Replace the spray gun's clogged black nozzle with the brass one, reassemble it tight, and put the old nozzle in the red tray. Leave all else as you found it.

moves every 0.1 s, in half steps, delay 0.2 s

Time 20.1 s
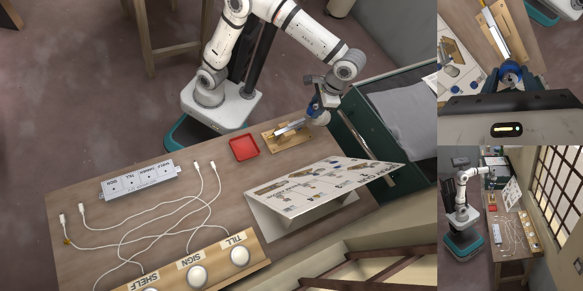C562 R612682381500600501476499597042e538619437

R502498502498376500500
R502498502498376500500
R502498502498376500500
R502498502500376500500
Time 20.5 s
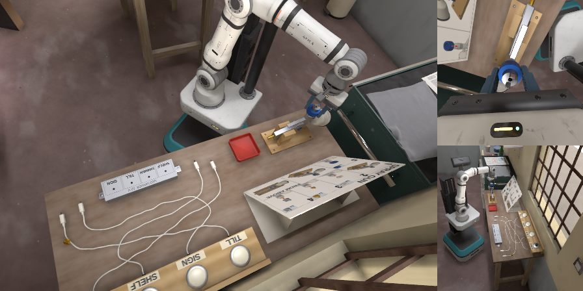C562 R612682381500600500406500534042e538619437

R502498502500380502500
R502498502500402502500
R502498502500428502500
R500500502500460500500
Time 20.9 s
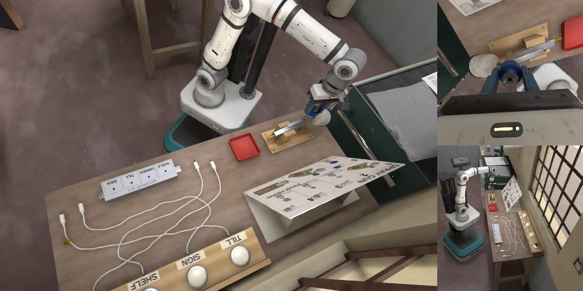C562 R613682381500600500410500456042e538619437

R500500502498484500500
hold
hold
R500500502500500502514
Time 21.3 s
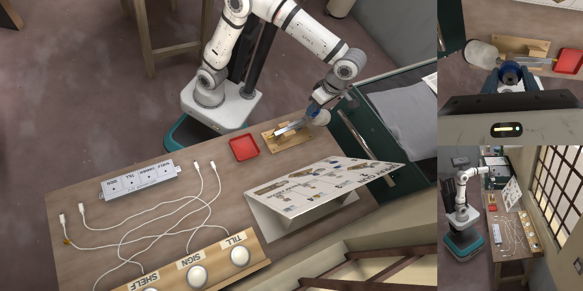C562 R613682381501600500420500440042e538618437

R500500502500500502510
hold
hold
R500500500500506500500
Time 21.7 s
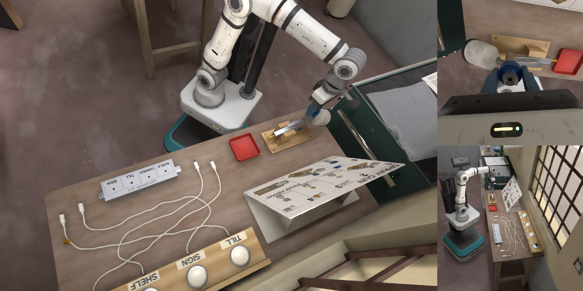C562 R613682382500600500420500440052e538618437

R500498500500526500500
R500498500500552500500
R500500500500582498500
R500500500500608498500
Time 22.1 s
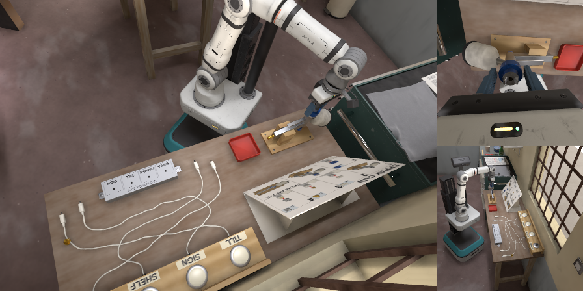C562 R613682382500600500408500461052e538618437

R500500500502620498500
R500500500502624498500
R500500498500624498500
R498498500500624498500
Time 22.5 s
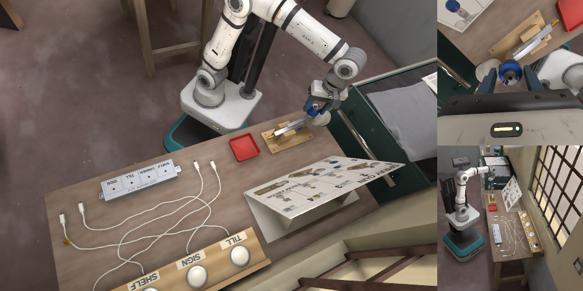C562 R613682382500600500406500533052e538618437

R500500500502624498500
R500500500502624498500
R500500500502624500500
R500500500500624500500
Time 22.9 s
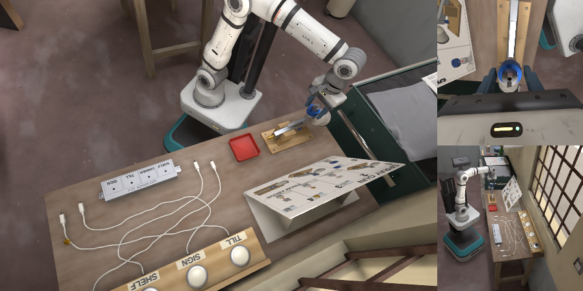C562 R613682381500600500475500597052e538618437

R500500500500624498500
R500500500500622498500
R498498500502622498500
R500500500502624498500
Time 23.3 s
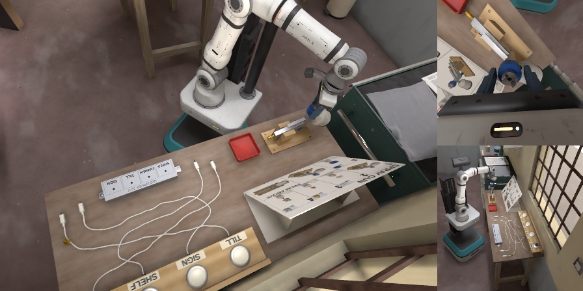C562 R613682382500600500549500587052e538618437

R500500500500624498500
R500500500500624498500
R500500500500624498500
R498500500502624498500
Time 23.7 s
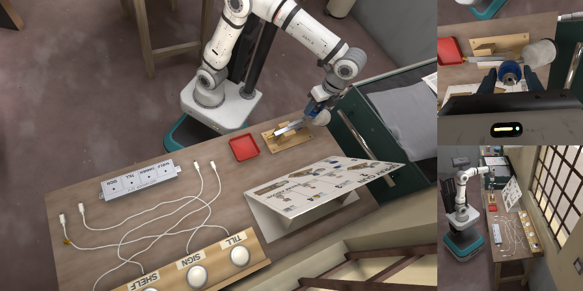C562 R613682381500600500600500508052e538618437

R500500500502624498500
R500498498500624498500
R500498500500624498500
R500500500500620498500
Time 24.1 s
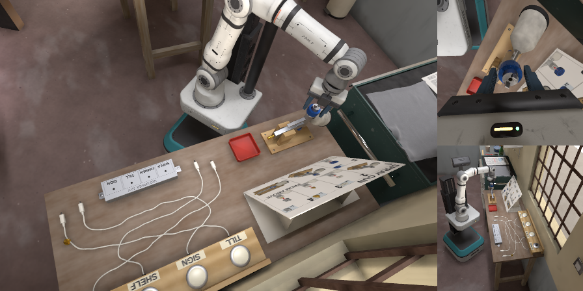C562 R613682381500600500570500429052e538619437

R500500500500598498500
R500500500500572500480
R500500500500540500500
R500500500
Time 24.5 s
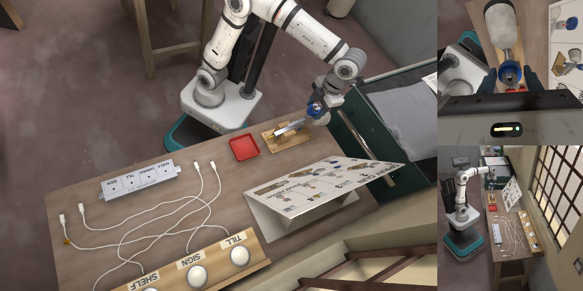C562 R613682381500600500518500402052e538618437

hold
hold
hold
R500500500500496500500
R500500500500476500500
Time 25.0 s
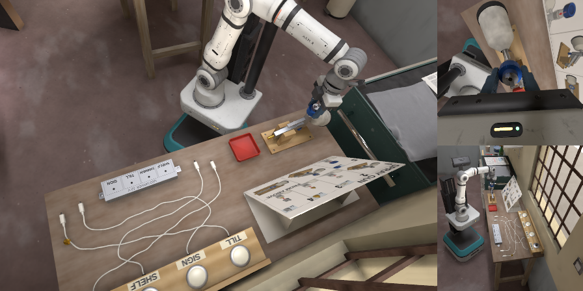C562 R613682381500600500512500401042e538619437

R500500500500450500500
R500500500500416500500
R500498500500392502500
R500498500500380502500
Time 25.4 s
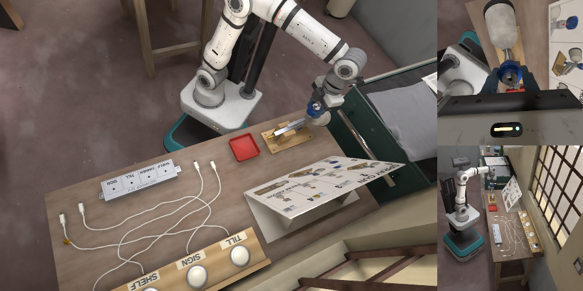C562 R613682381500600500543500410042e538618437

R500498500498376502500
R500498500500376502500
R500498500500376502500
R500500500500376502500
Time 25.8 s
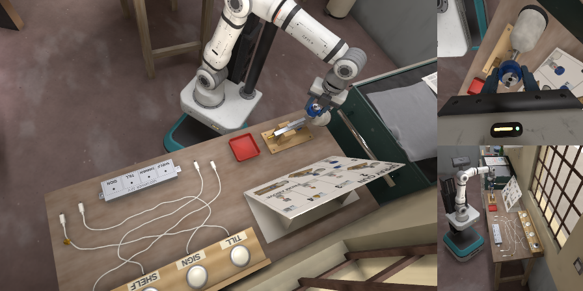C562 R613682381500600500599500484042e538618437

R500500500498376502500
R500500500498376502500
R500500500498376504500
R500500500498376504500
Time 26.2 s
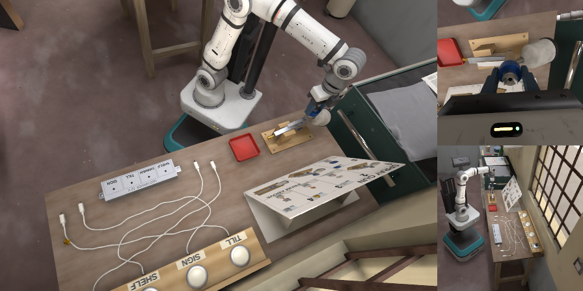C562 R613682381501600500582499557042e538618437

R500498500498376504500
R500498500498376502500
R500498500496376502500
R500498500496376502500
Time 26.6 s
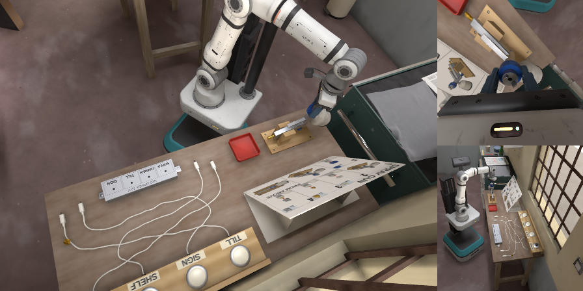C562 R612682381500600501509499600042e538619437

R500498500496376502500
R500500500498376500500
R500500500498376500500
R500500500498376500500
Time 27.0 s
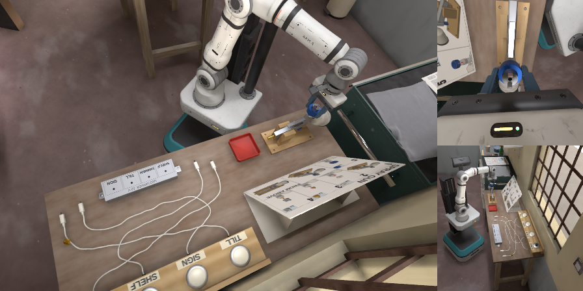C562 R612682381500600501430499571042e538619437

R500500500498376500500
R500500500498376500500
R500500500498380502500
R500500500498400502500
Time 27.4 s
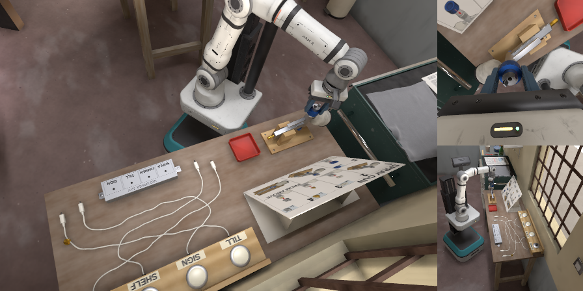C562 R613682381500600500402500481042e538619437

R500500500500428500500
R500500500500460500500
hold
hold
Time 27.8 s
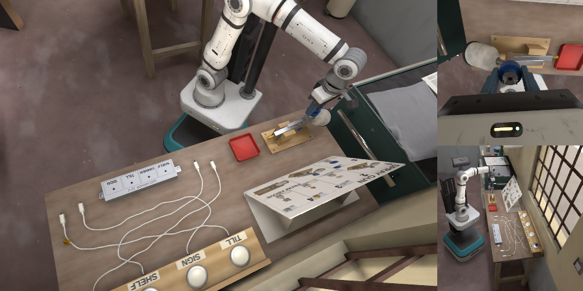C562 R613682381501600500420501441042e538618437

hold
R500500500500500502515
R500500500500500502510
hold
hold
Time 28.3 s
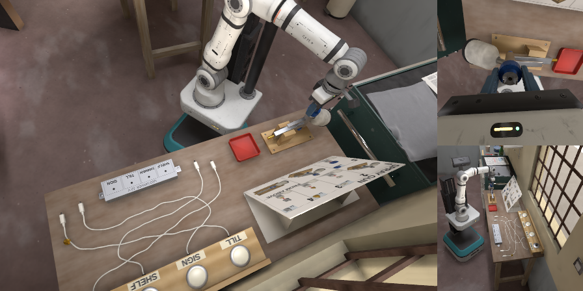C562 R613682381500600500420500440052e538619437

R500498500500514498500
R500498500500536498500
R498500500500566500500
R500500500500596500500
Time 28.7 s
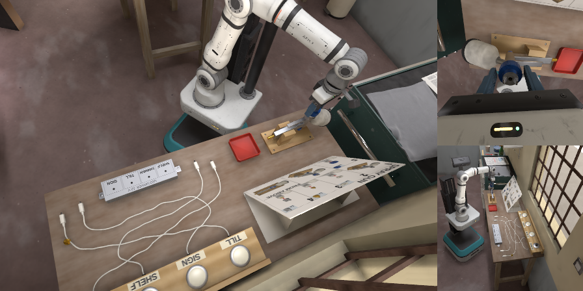C562 R613682381500600500416500446052e538618437

R500500500500616498500
R500498500500624498500
R500500500500624498500
R500500500502624498500
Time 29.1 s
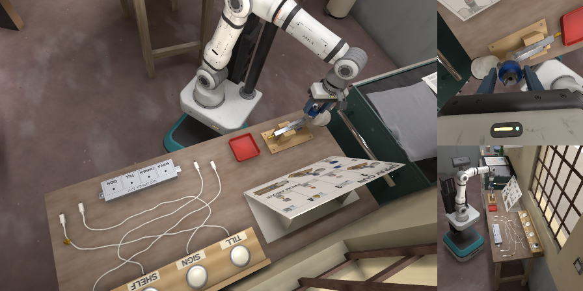C562 R612681381500600500401500511052e538618437

R500500500502624498500
R498500500502624498500
R500500500500624500500
R500500500500624500500
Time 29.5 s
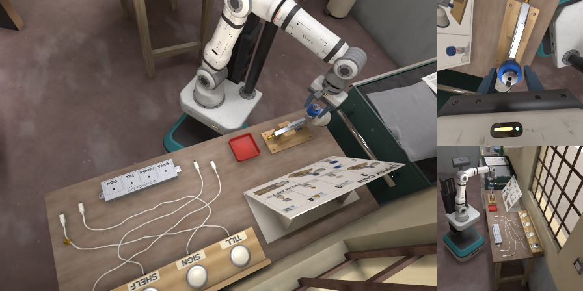C562 R613682381500600500455500589052e538618437

R500500500500624498500
R500500500502624498500
R500498500502624498500
R500500500502622498500
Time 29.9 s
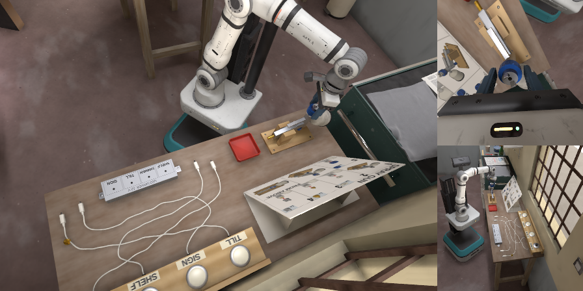C562 R612682381500600500529500596052e538618437

R500500500500622498500
R500498500500624498500
R502500500500624498500
R500500500502624498500
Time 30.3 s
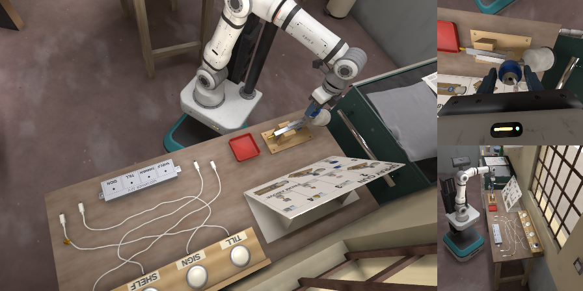C562 R613681381500600500596500529052e538618437

R498500500502624498500
R500500500500624498500
R500500500500624498500
R500498500500624498500
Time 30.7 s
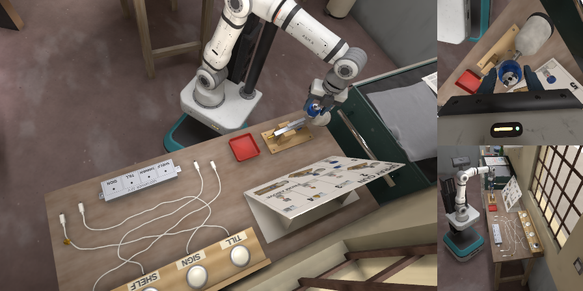C562 R613682381500600500584500445052e538618437

R498500498502610498500
R500500500502586500500
R500500500500556500480
R502500500500526500500
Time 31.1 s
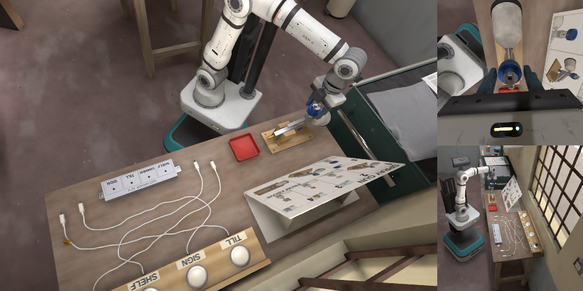C562 R612682381500600500529500404052e538619437

hold
R500500500
hold
hold
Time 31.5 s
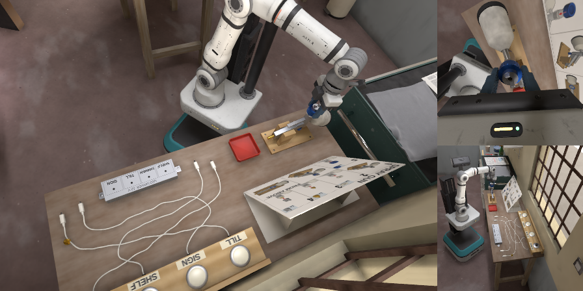C562 R613682381500600500511500401042e538619437

R500500500500488500500
R500500500500464500500
R500500500498432500500
R500500500498402500500
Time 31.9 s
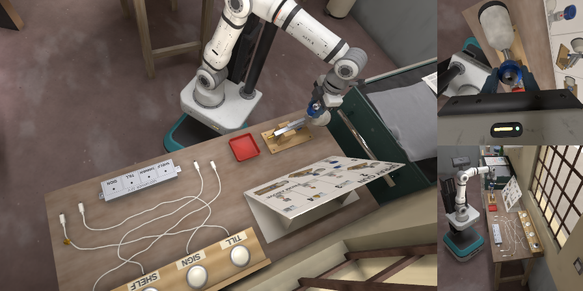C562 R613682381500600500522500402042e538619437

R500500500498384502500
R500500500498378502500
R500500500498376502500
R500500500500376502500
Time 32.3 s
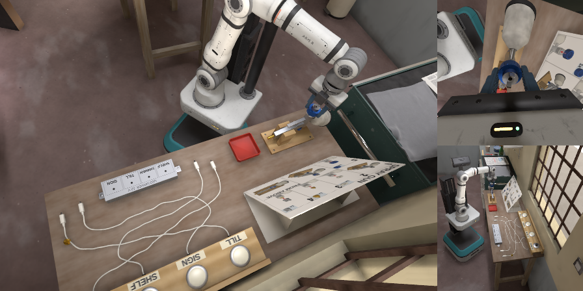C562 R613682381500600500588500453042e538618437

R500500500498376502500
R500500500498376502500
R500500500500376502500
R500498500500376504500
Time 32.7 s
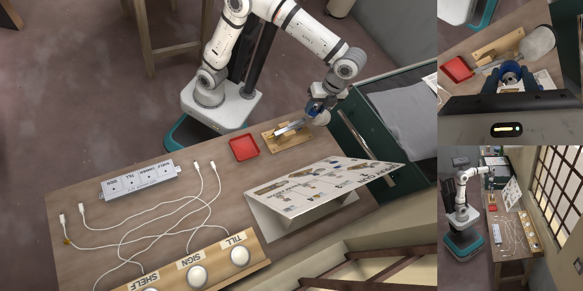C562 R613681381501600500596499528042e538618438

R500498500498376504500
R500500500498376502500
R500500500498376502500
R500500500498376502500
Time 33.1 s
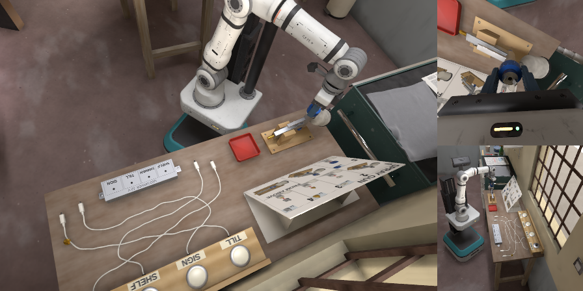C562 R613681381501600501530499595042e538618437

R500500500496376502500
R500500500496376502500
R500500500496376502500
R500500500498376502500
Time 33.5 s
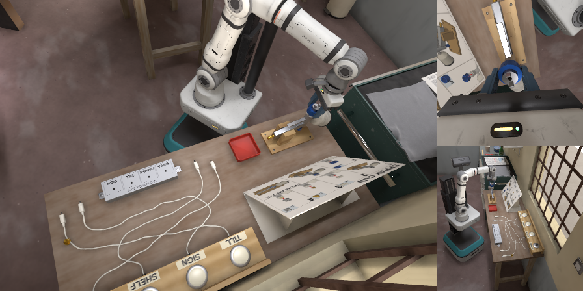C562 R612681381500600501447499584042e538619437

R500500500498376500500
R500500500498376500500
R500500500498376500500
R500500500498376500500
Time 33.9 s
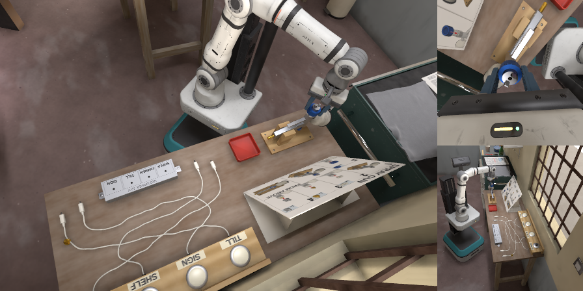C562 R612681381500600501403500524042e538619437

R500500500498390502500
R500500500498414502500
R500500500500444500500
R500500500500474500500
